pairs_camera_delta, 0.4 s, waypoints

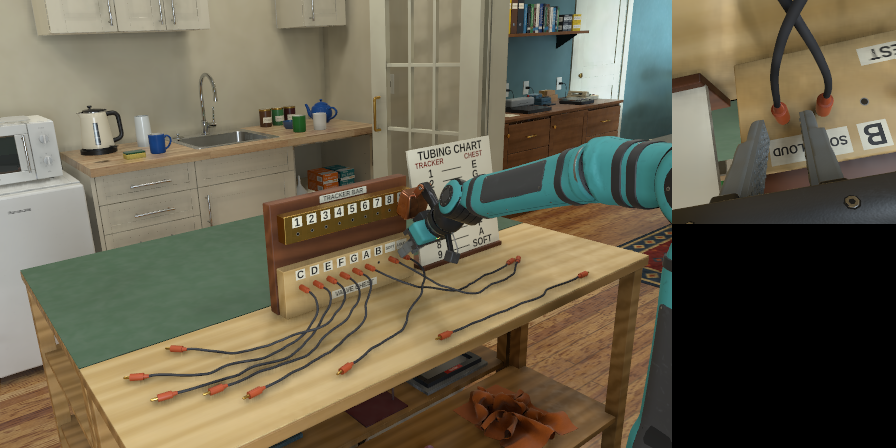R 172 62 1388, -42 48 77, -79 22 -57, 26. Base. Camera 568, -4 -95 -30

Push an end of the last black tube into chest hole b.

position x=+30 y=-42 z=-105 rotation rx=-1.2 ry=-27.7 rz=-8.3 | base forward=+0 left=+0 turn_left=+0.0
